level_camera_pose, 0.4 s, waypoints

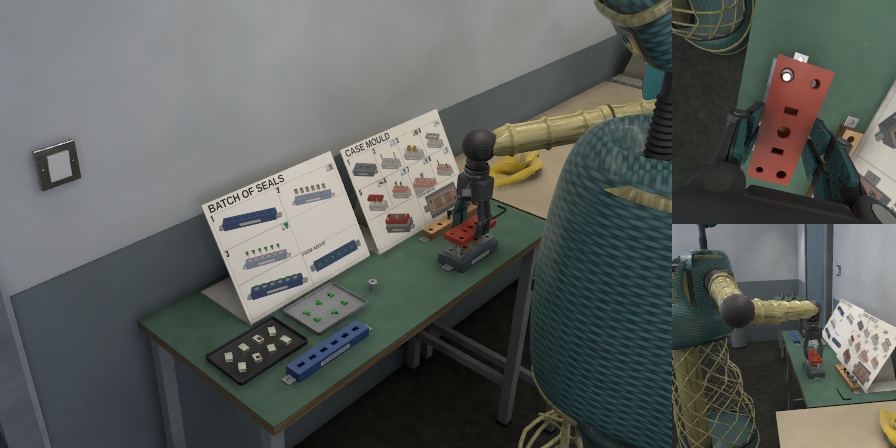R 358 961 1646, 0 100 0, -72 0 70, 58. Base. Camera 1058, 0 50 86, 100 0 0
R589740662500600500428500570058 B500500500

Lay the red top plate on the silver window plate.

R590740662500600500428500570048
